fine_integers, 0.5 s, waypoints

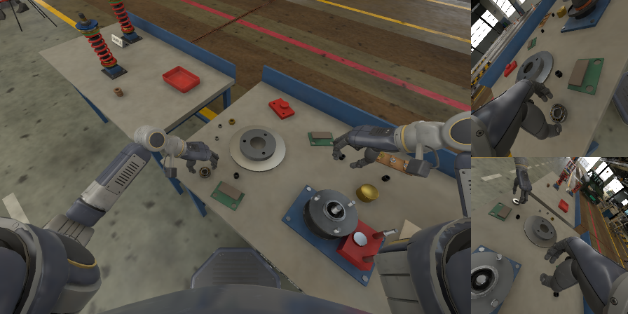R 379 -311 209, 0 0 -100, 71 70 0, 30, tips 15 25 124, 24 70 125, 7 70 125, -10 40 66, -22 39 60. L 443 119 46, 0 0 -100, -33 94 0, 58, tips 15 -10 124, 24 -83 125, 6 -84 126, -10 -40 66, -21 -39 60. Base. Head 0 57. Camera 102 -1 653, 54 0 -84, 0 -100 0
37855,-31126,20894,12049,28955,-7,2997,1500,2471,12427,2350,6979,12550,683,6957,12497,-998,4039,6574,-2163,3877,5983,44284,11946,4592,-5317,30936,67,5789,1527,-1037,12417,2402,-8295,12527,595,-8357,12551,-972,-4036,6585,-2113,-3863,5989,0,0,0,16,9993

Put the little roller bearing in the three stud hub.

37884,-31102,20886,12048,28955,-10,3020,1517,2479,12428,2342,7046,12593,685,6939,12490,-1000,4043,6573,-2138,3870,5986,44457,12142,1915,-5348,30921,33,5802,1532,-1032,12417,2400,-8314,12528,590,-8277,12545,-975,-4048,6528,-2087,-3856,5991,7,-5,3,12,9989
